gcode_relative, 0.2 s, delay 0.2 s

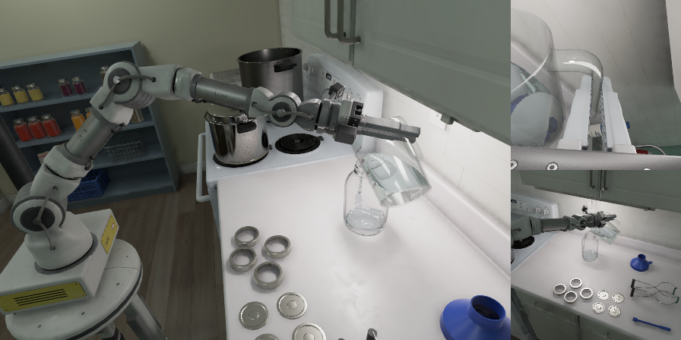R 821 -165 334, 89 -40 -22, -3 -53 85, 10. Camera 488 -666 613, 6 86 -51, 98 -14 -12

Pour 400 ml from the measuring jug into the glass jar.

G91 G1 X0.3 Y1.5 Z1.7 A-0.7 B0.1 C0.0 S0.0
